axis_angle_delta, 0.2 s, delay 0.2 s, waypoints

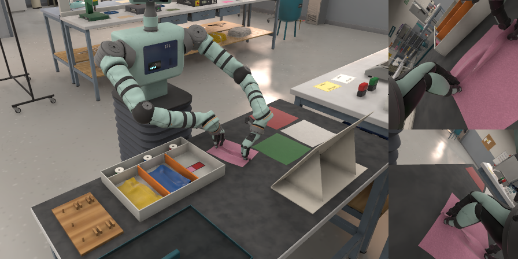R 369 104 13, 0 0 -100, -19 98 0, 0, tips 13 28 105, 18 41 105, 3 40 105. L 521 132 13, 0 -1 -100, -19 98 -1, 0, tips 14 -34 105, 18 -45 106, 3 -48 105. Base. Camera 1304 -835 856, -66 56 -50, 65 76 0

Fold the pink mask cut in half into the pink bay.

right position: 0.1 0.0 -0.1; rotation: 0.22 0.30 -0.93 0.6; thumb: 0.2 2.3 -0.8; index: -0.2 -1.2 -0.5; middle: 0.1 -0.5 -0.3
left position: 0.0 0.1 -0.5; rotation: 0.88 0.01 0.47 0.3; gripper: 0.0; thumb: 0.1 -2.0 -0.9; index: -0.2 1.6 -0.6; middle: 0.0 0.7 -0.2
base: 0.0 0.0 0.0
